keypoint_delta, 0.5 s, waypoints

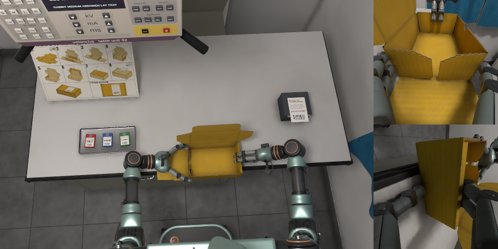R 239 1401 339, -82 57 -4, -57 -82 -3, 38, tips 0 -26 144, 12 28 147, -12 28 147. L 17 1396 326, 96 27 6, 6 0 -100, 126, tips 0 78 144, 12 -78 144, -12 -75 146. Base. Camera 2234, 1 94 33, 100 -1 0

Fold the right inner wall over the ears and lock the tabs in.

R497494500506509500494492500t500489502i500500499m500498499 L499500500501499501501502501t500498501i500501501m500502501 B500499500
